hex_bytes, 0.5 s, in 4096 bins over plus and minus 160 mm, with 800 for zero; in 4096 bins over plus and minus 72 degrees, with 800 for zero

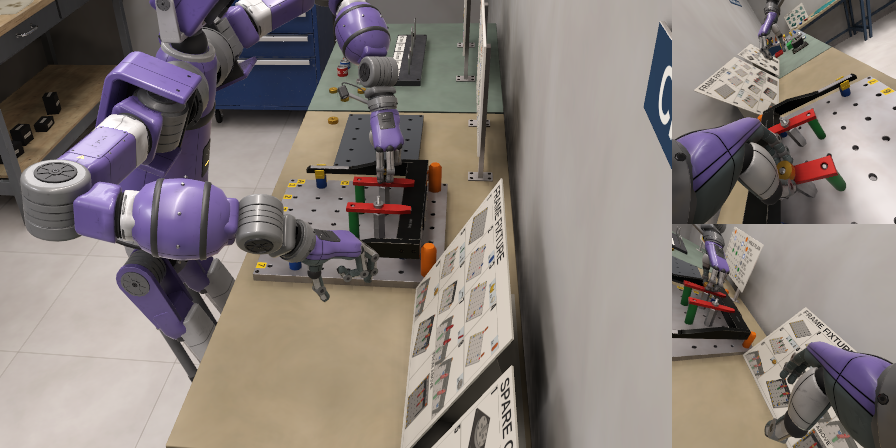R -27 760 969, 15 98 8, 88 -17 45, 62, tips 15 8 124, 23 85 125, 6 85 126, -10 41 66. L 59 820 1435, 0 100 0, -14 0 99, 21, tips 15 -29 124, 25 -64 125, 6 -66 125, -10 -42 56. Base. Camera 924, -3 55 83, 100 6 0

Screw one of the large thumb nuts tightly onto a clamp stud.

8008008008008008005BE8008008008008008008008008008008008008018088057FD804BFDEF08047EC7F38008008007FC7FE7F9800800800800800800
